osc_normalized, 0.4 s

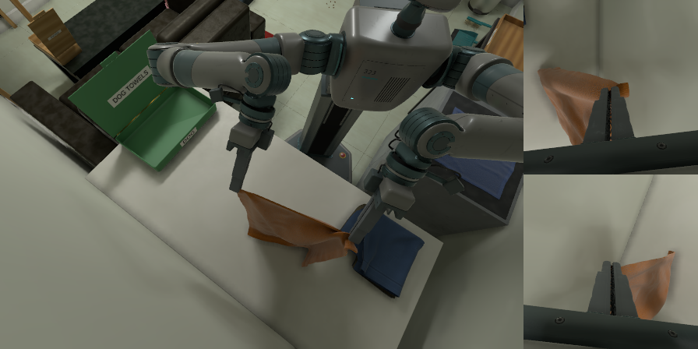R 550 -412 539, 58 -19 -79, -75 24 -61, 3. L 637 -131 540, 59 -19 -79, 75 -24 62, 3. Base. Camera 722 -350 1112, -34 -1 -94, -10 99 3

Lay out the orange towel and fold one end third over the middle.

[0.012, -0.045, 0.240, -0.016, -0.054, -0.053, 0.99, 0.051, -0.083, 0.241, -0.015, -0.051, -0.058, 1.00, 0.000, 0.000, 0.000]
